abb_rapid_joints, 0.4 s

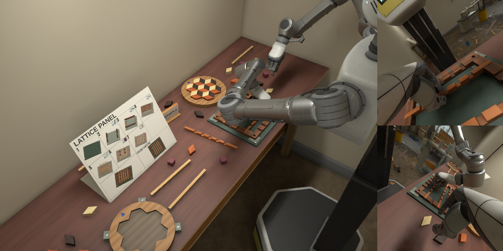R joints 83 78 -123 101 -20 37 69, 500 -294 923, -1 5 -100, -4 100 5, 15, tips 15 29 135, 17 73 135, 7 47 80, -11 44 71. L joints 60 13 -70 86 102 -99 -96, 432 -53 831, -10 3 -99, 99 0 -10, 4, tips 16 -37 133, 17 -66 135, 7 -48 67, -11 -46 60. Torso joints 774. Base. Camera -44 1077 1966, 45 -54 -71, -78 -62 -2
T_ROB_R: MoveAbsJ [82.8,77.8,-123.5,101.4,-20.4,37.0,68.7], vmax, fine, tool0;
T_ROB_R: g_MoveTo 14.9;
T_ROB_R: Set_thumb [15.0,28.8,134.5];
T_ROB_R: Set_index [16.8,73.0,135.0];
T_ROB_R: Set_middle [6.9,46.8,79.9];
T_ROB_R: Set_ring [-10.9,43.6,70.9];
T_ROB_L: MoveAbsJ [60.1,13.4,-70.0,86.0,102.2,-98.6,-96.5], vmax, fine, tool0;
T_ROB_L: g_MoveTo 4.3;
T_ROB_L: Set_thumb [16.3,-36.7,133.3];
T_ROB_L: Set_index [17.4,-65.9,135.2];
T_ROB_L: Set_middle [7.3,-48.4,67.4];
T_ROB_L: Set_ring [-10.7,-46.3,60.1];
Set_torso [773.8];
Set_base [0.0,0.0,0.0];

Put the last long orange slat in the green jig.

T_ROB_R: MoveAbsJ [84.0,70.4,-122.8,103.6,-21.0,30.0,74.2], vmax, fine, tool0;
T_ROB_R: g_MoveTo 14.8;
T_ROB_R: Set_thumb [15.0,28.8,134.6];
T_ROB_R: Set_index [16.4,73.0,135.0];
T_ROB_R: Set_middle [6.7,46.9,79.9];
T_ROB_R: Set_ring [-10.9,43.9,70.2];
T_ROB_L: MoveAbsJ [61.2,15.2,-68.3,89.5,104.2,-99.7,-93.9], vmax, fine, tool0;
T_ROB_L: g_MoveTo 15.5;
T_ROB_L: Set_thumb [14.5,-27.7,133.8];
T_ROB_L: Set_index [16.5,-72.9,135.2];
T_ROB_L: Set_middle [6.4,-46.9,77.9];
T_ROB_L: Set_ring [-10.6,-43.9,70.0];
